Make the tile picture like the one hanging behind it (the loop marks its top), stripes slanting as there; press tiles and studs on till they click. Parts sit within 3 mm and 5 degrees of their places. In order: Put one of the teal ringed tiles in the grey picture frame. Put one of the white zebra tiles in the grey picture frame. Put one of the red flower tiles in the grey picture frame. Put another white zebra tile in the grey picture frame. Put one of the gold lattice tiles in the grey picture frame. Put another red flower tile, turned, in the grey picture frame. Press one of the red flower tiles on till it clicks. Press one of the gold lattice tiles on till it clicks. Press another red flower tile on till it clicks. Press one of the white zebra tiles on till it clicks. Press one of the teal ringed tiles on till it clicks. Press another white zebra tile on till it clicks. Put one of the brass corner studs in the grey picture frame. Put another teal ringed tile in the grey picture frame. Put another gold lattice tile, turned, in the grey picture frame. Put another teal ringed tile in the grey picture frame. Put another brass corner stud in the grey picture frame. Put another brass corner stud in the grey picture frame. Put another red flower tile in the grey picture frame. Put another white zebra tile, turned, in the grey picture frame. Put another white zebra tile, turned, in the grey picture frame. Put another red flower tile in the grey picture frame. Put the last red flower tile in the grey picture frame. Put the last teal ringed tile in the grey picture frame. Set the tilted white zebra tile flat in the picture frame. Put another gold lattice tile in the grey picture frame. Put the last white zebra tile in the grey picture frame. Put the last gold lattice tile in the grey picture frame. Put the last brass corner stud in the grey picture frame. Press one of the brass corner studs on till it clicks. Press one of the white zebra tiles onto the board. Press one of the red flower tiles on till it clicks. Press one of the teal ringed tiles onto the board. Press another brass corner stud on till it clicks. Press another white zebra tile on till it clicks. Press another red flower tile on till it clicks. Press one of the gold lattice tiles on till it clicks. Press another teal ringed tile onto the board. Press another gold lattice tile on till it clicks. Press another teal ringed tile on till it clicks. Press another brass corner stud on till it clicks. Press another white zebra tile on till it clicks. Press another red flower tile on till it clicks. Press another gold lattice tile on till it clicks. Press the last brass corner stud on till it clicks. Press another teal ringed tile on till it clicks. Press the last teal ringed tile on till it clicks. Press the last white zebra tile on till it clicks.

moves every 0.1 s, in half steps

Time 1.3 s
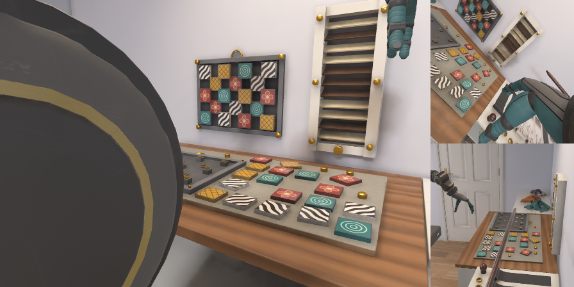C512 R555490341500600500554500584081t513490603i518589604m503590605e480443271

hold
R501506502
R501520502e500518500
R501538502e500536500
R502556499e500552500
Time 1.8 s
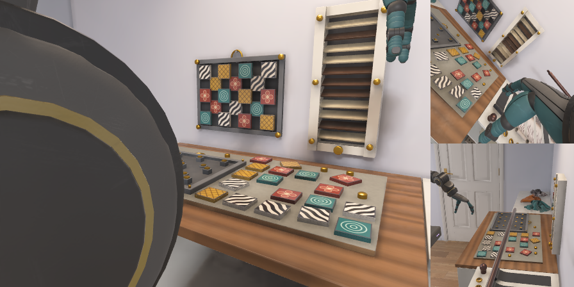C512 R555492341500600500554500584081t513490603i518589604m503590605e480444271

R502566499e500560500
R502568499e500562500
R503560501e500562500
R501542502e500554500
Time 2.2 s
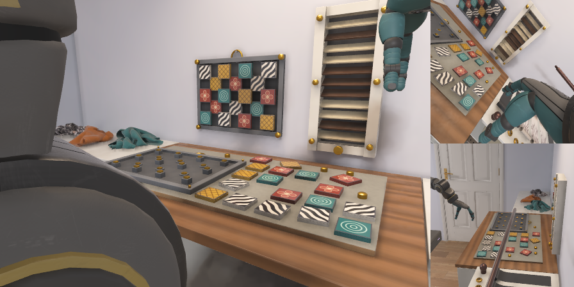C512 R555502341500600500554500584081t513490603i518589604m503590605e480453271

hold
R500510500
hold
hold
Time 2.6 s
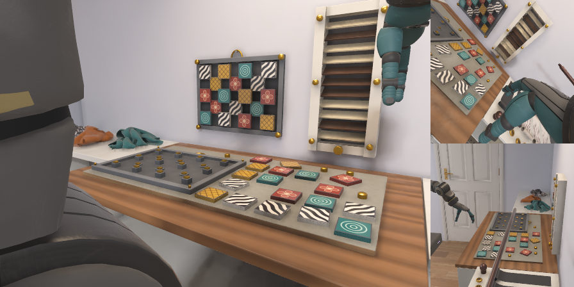C512 R555505341500600500554500584081t513490603i518589604m503590605e480457271

hold
hold
B503503500
B510511499
B520522499
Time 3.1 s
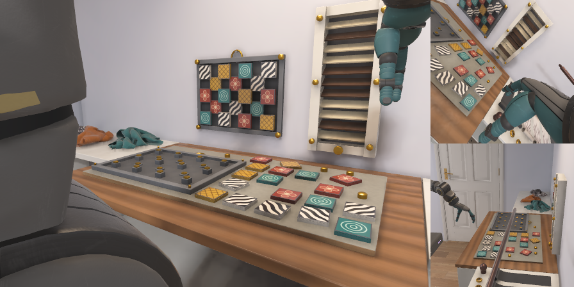C512 R555504343500600500554500584081t513490603i518589604m503590605e480457273

B529533498
B537541498
B542546497
B545548498
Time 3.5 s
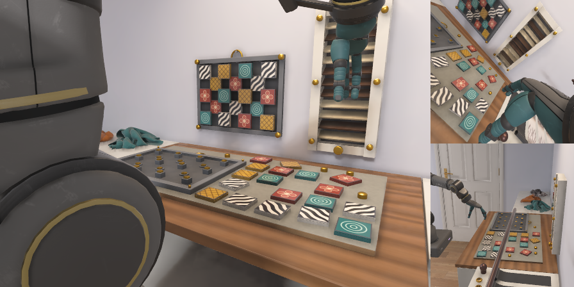C512 R549505365500600500554500584081t513490603i518589604m503590605e475457293

B544548498
B540544498
B534538497
B526529498
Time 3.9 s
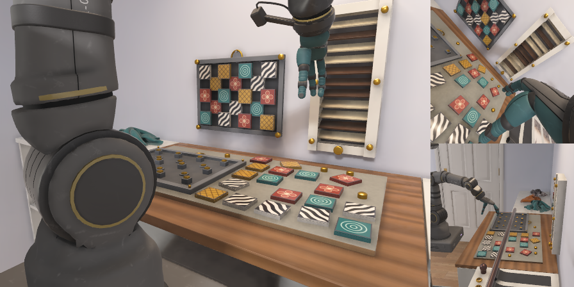C512 R544505387500600500555500584081t513490603i518589604m503590605e468457316

B517518499
hold
hold
hold
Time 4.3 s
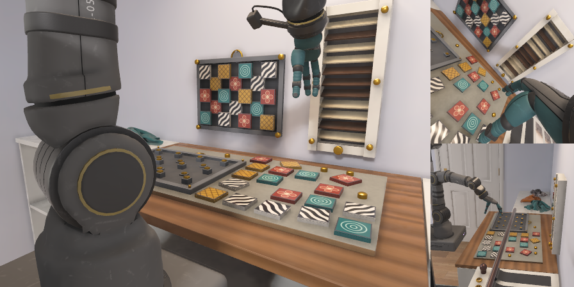C512 R543505390500600500555500584081t513490603i518589604m503590605e467457322

hold
hold
hold
hold
R508516516t500504501i500497501m500496500
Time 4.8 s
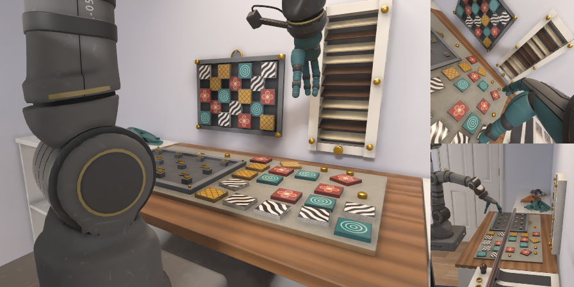C512 R543505390500600500555500584081t513490603i518589604m503590605e467457322

R517536536i500495501m500495500
R527564562500498500500t500504501m500495500
R536584582500496500500t500506501i500497501m500499500
R541598596t500515502i500492502m500496501
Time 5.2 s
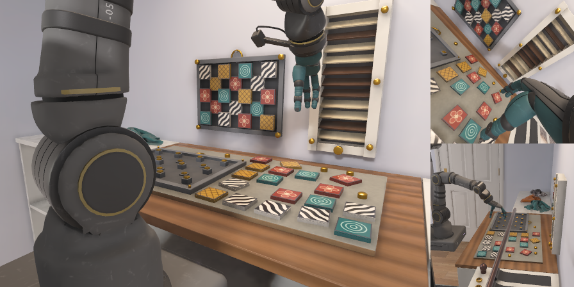C512 R546513399500600500554500584076t513496605i518584606m503585605e472458326

R543606601502496499500t500501500i500499500m500499500
R544608603t500497499i500501499
R545608605502496499500
R545608605
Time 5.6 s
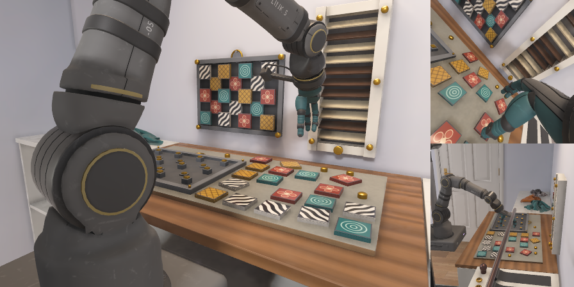C512 R553529414500600500552500585075t513496604i518583605m503584605e484461338

R545610605502496499500
R545610605
R544606603502496499500
R538592590
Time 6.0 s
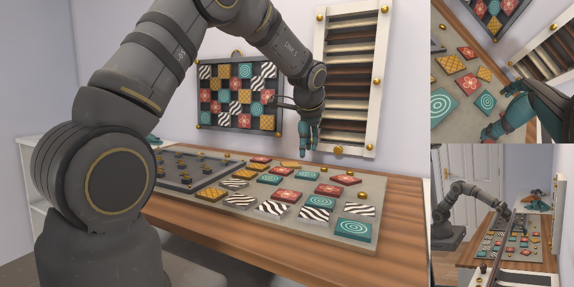C512 R559545429500600500551500586076t513495604i518584605m503584605e495471351

R530574574
R521548550
R513526527
hold
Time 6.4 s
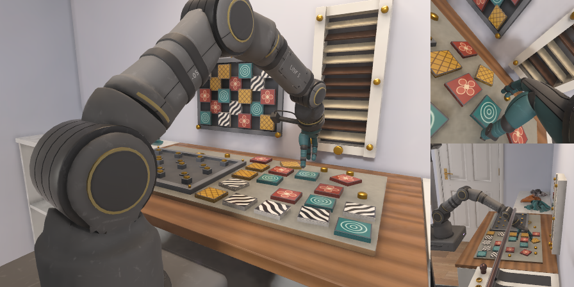C512 R562553437500600500550500586076t513495604i518584605m503584605e501480359

hold
hold
R500500500
R500504500
R500520500
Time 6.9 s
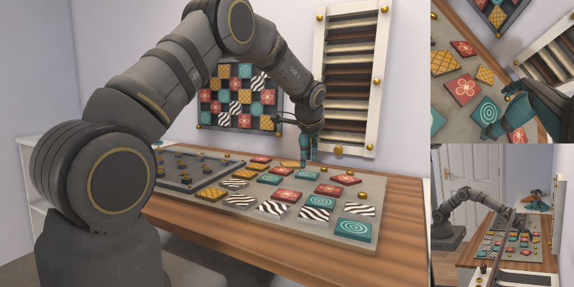C512 R562553437500600501550499586076t513495604i518584605m503584605e501480359

R502540499
R502552499
R501554497
R501540497
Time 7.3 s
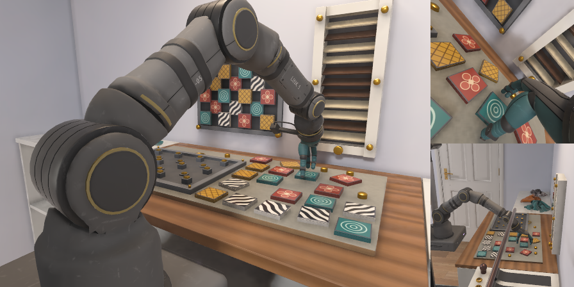C512 R563560437500600501550499586076t513495604i518584605m503584605e502482360

hold
hold
hold
hold
Rt500506500i500494500m500495500
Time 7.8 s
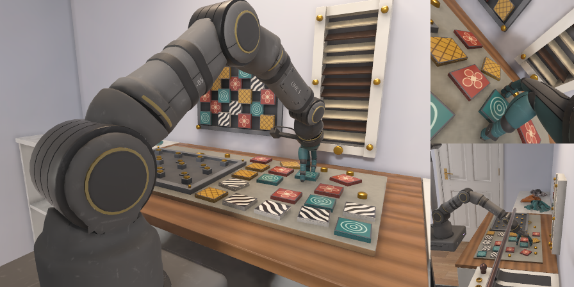C512 R563562437500600501550499586076t513495604i518584605m503584605e503483360

hold
R500500500t500506500i500495500
R500500500t500506500i500495500m500494500
Rt500507500i500495500
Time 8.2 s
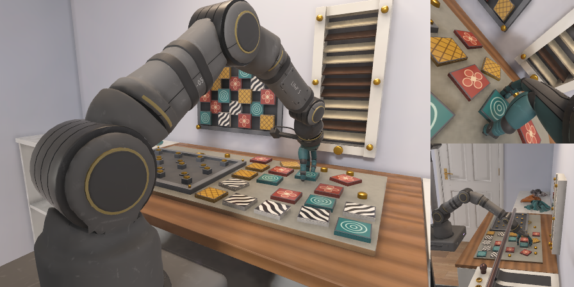C512 R563562437500600501550499586064t513502604i518576605m503580605e503483360

Rt500507500i500495500m500494500
Rt500506500i500495500m500494500
Rt500506500i500495500
Rt500506500i500495500m500495500
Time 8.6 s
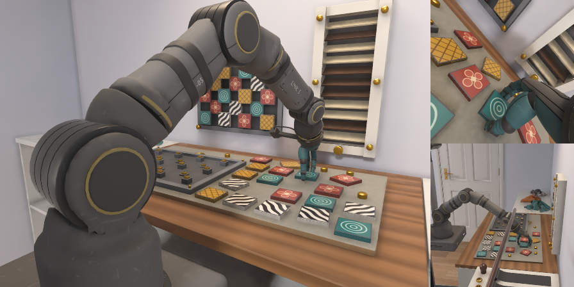C512 R563562437500600501550499586055t513506604i518572605m503574605e503483361

Rt500501500i500500501m500495500
Ri500501500m500495500
Rm500498500
Rt500507500i500497499m500500501
Rt501513500i500493500m500499500
Rt501517499i500491500m500497500
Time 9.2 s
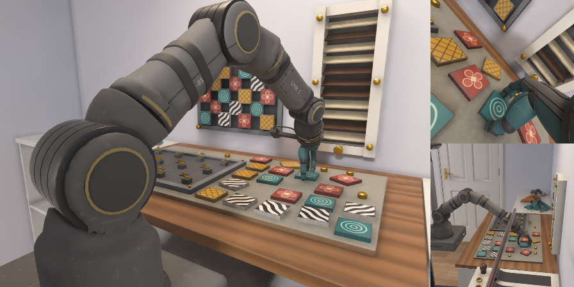C512 R562562437500600501550499586052t513507604i518571605m504572605e503483360

hold
Rt501516499i500491500m500496500
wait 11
R500476500
R492452502
R463430502
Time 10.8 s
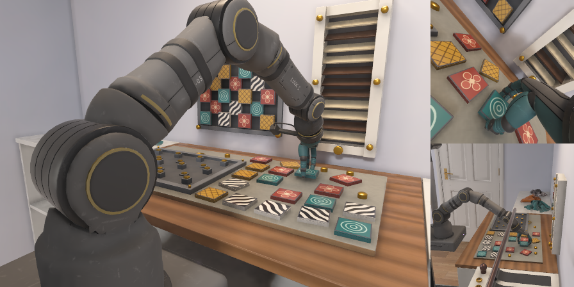C512 R562558437500600501550499586052t513508605i518571606m504572605e502482360

R426424502
R389442504500502500500
R363464505
R350484506500504500500
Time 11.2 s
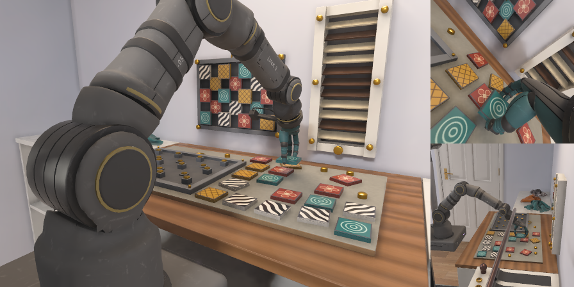C512 R547550438500600501551499586052t513508605i518571606m504572605e493474357

R343496505
R341500506
R341502506500502500500
R341500506
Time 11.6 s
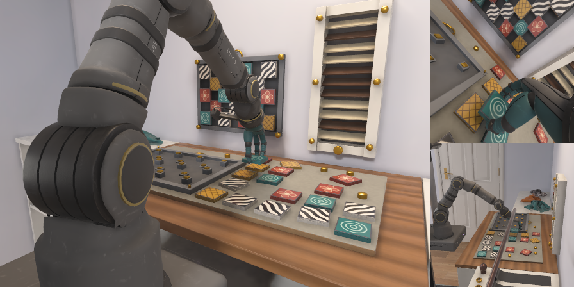C512 R523550439501600501552499585052t513508605i518571606m504572605e479467355

R341500506500502500500
R341500506498502501500
R341500506498504501500
R341500506
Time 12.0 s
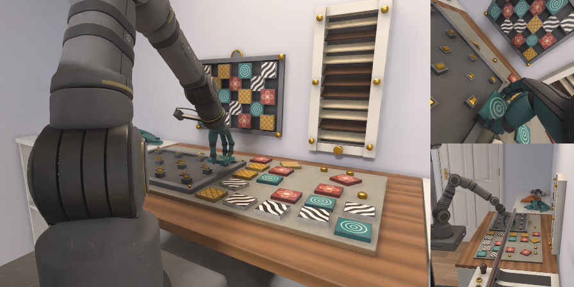C512 R500550440501600500553499585051t513508605i518571606m504572605e466465353

R346500506
R363500505500502500500
R389500504
R427500504t500515499i499490499m500495499
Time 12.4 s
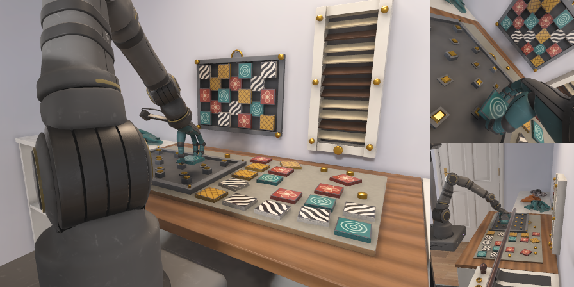C512 R480551440501600500554499584051t513508605i518571606m504572605e455465350

hold
hold
R496500500501500502500
hold
hold
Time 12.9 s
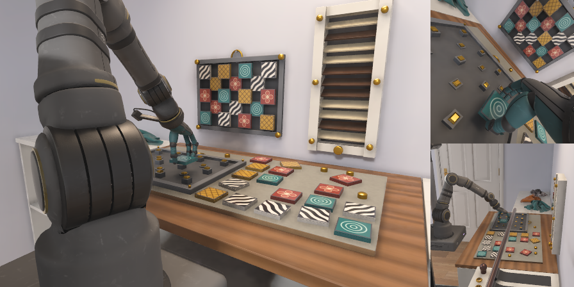C512 R477551441501600501554499584051t512507605i518571605m503572605e453465350

R500514500
R501528502
R501542502
R503546501
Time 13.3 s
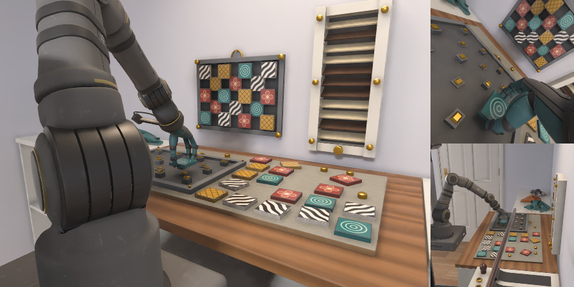C512 R476554441500600501554499584051t512507605i518571605m503572605e452466351

R502540499
R504532498
R502520499
hold
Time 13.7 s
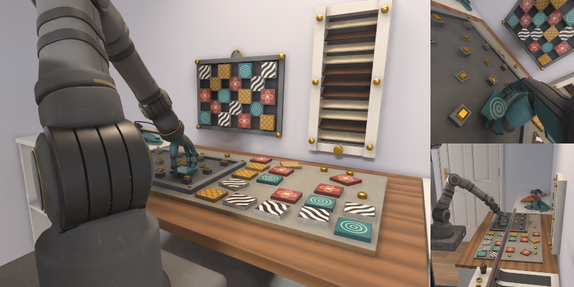C512 R476559441500600501554499584051t512507605i517571605m503572605e450468354

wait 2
Rt501511499i500493499m500496499
R502498499t500504500i500498500m500499500
Rt500499500i500501500m500501500
R502494499t500499500i500501500m500501500
R504474498t500498500i500502500m500502500
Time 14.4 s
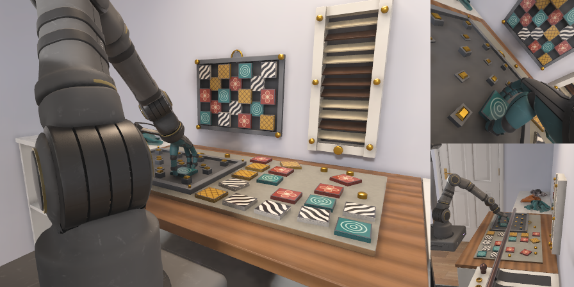C512 R476559441500600501554499584055t512506605i517573605m503573605e450468354

R511452495500502500500t500499500i500500501m500501500
R542440476500508500500t500496500i500503500m500503500
R576444455500516500500t501495500i500505500m500505500
R608462438500522500500m500504500
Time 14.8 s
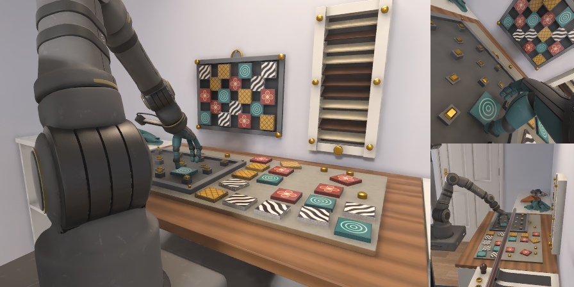C512 R480552439501600501557499582061t512503605i517576606m503576605e453465350

R625480428500524500500
R632496424500526500500
R632508424500526500500
R614518433500524500500
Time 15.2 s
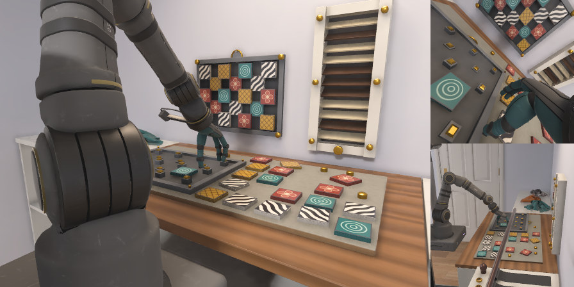C512 R499550428500600501567499575065t512501605i518578605m503578605e459462345

R590526447500518500500
R557522466500512500500
R531516481
hold
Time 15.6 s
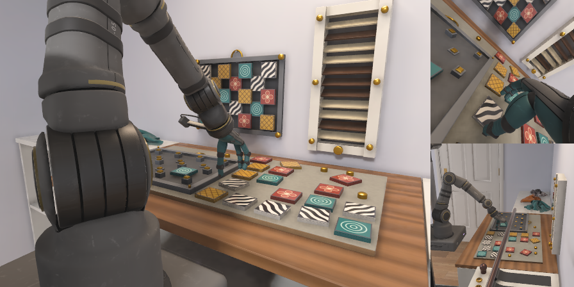C512 R510554422500600501572499569065t513501605i518578605m503578605e462462345

hold
hold
hold
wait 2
R503516501
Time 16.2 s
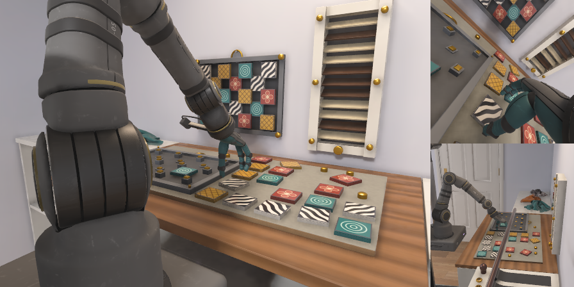C512 R510554421501600501573499569065t513501605i518578605m503578605e461462345

R505534502
R505546502
R503546501t500502500i500498500m500497500
R502534499t500504500i500496500m500495500
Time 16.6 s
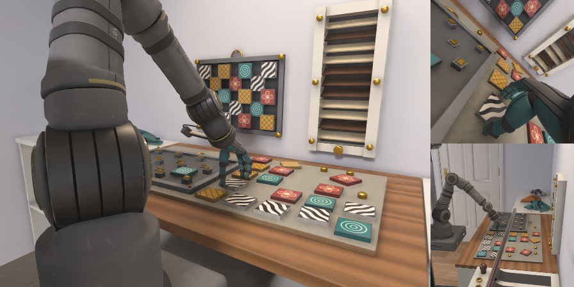C512 R511560421501600501573499569064t513501605i518578605m503577605e461463350

Rt500504500i500496500m500495500
R502510499t500504500i500496500m500495500
Rt500504500i500496500m500495500
Rt500504500i500496500m500495500
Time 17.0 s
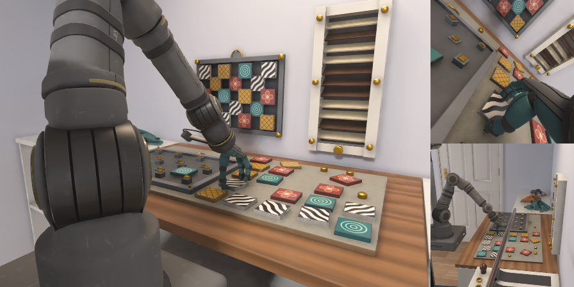C512 R511562421500600501573499569055t513505605i517573605m503572605e460464351

Rt500504500i500496500m501500500
Rt500499500i500496500m500501500
Rt500502500i500499500m500499500
Rt500508500i500497500m500497500
Rt501513500i500494500m500495500
Rt501515499i500492499m500494499
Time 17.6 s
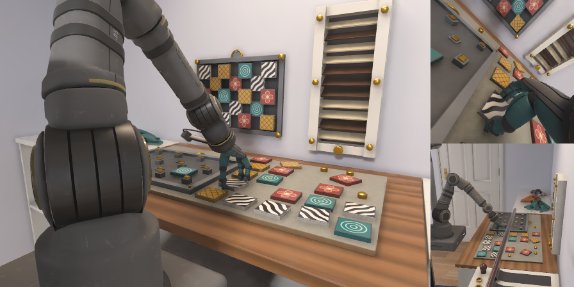C512 R511562421500600501573499569052t513506605i518570605m503570605e460464351

Rt501515499i500491499m500494499
Rt501515499
hold
R503496501
R501476502
R494450505
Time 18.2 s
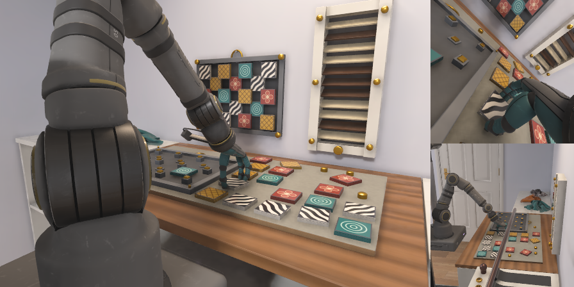C512 R511561421500600501573499569052t513506605i518570605m503570605e460464351

R467432520500494500500
R436426539500490500500
R406444558500486500500
R383466571500486500500
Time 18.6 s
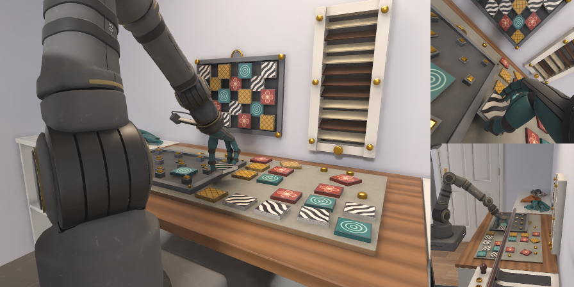C512 R502551427501600501569499572052t513506605i518570605m503570605e460462345

R373486577500484500500e449518524
R366496581500484500500
R364502582500482500500
R364502582500484500500
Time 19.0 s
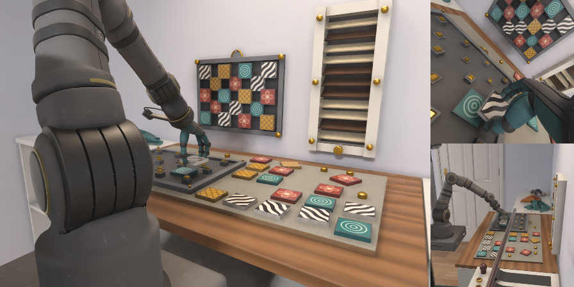C512 R482550439501600501563499577051t513506605i518570605m503570605e452465349

R364504582500484500500
R367502580501484502500
R385502570501486502500
R407502555501488502500
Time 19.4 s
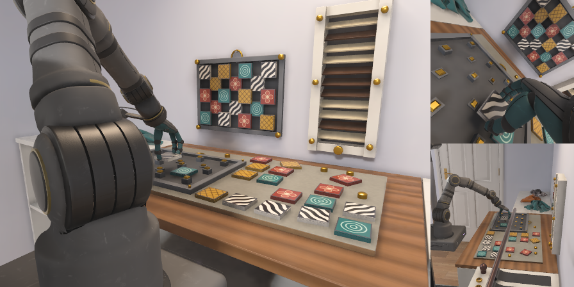C512 R463550450501600501557499582051t513506605i518570605m503570605e445470355

R439502535
hold
hold
hold
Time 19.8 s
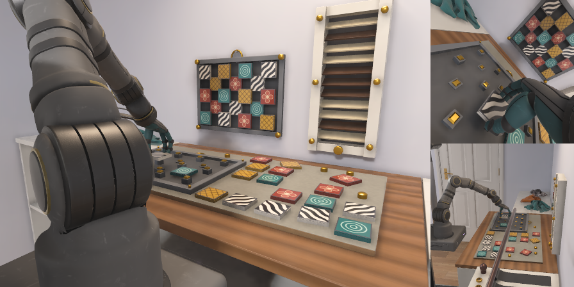C512 R457551453501600501555499583051t513506605i518570605m503570605e443473357

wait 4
R504498500
R504496500
hold
hold
hold
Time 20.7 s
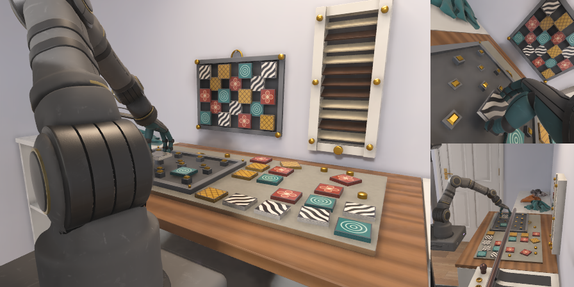C512 R457550453501600501555499584051t513506605i518570605m503570605e443473357

hold
R503514501
R504528500500498500500
R504542500
R504546500
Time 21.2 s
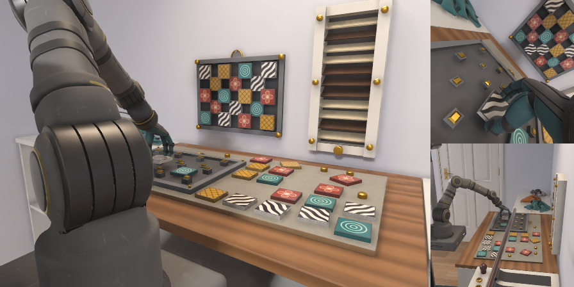C512 R457554454501600501554499584051t513506605i518570605m503570605e442474359

R503542501
R502532499
R502520499
hold
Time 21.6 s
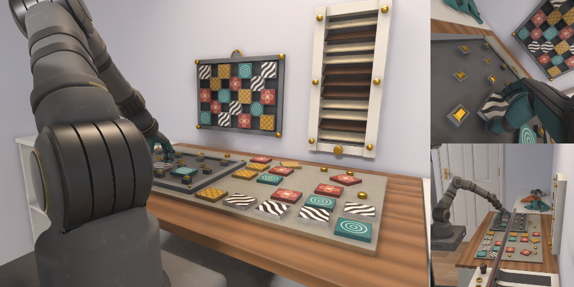C512 R458559454501600501554499584051t513506605i518570605m503570605e441476360

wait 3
Rt500508500i500496500m500497500
R502498499t499500500i500499500m500499500
Rt500499500i500501500m500501500
R502494499t500498500i500502500m500502500
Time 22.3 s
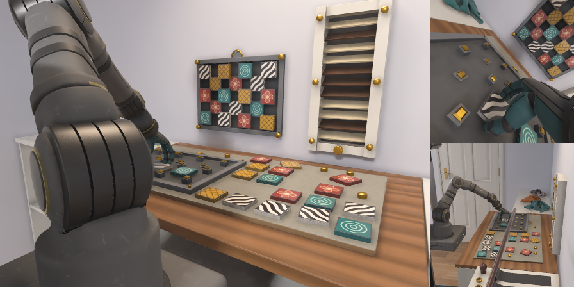C512 R458559454501600501554499584054t513504605i518571605m503571605e441476360

R506472499t500498500i500502500m500503500
R517450499t501500500i500501500m500501500
R555438499t500495500i500507500m500506500
R597444494t500497500m500506500
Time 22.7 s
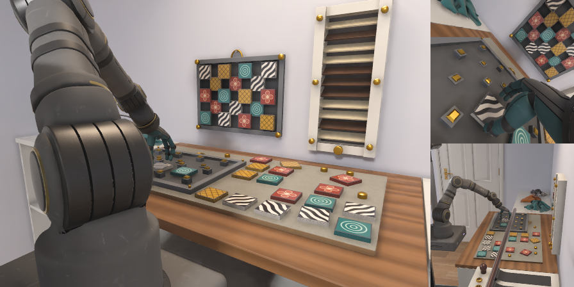C512 R459554454501600501554499584058t513503605i518573605m503573605e443474359

R634462488
R654478479
R660490469
R659496458
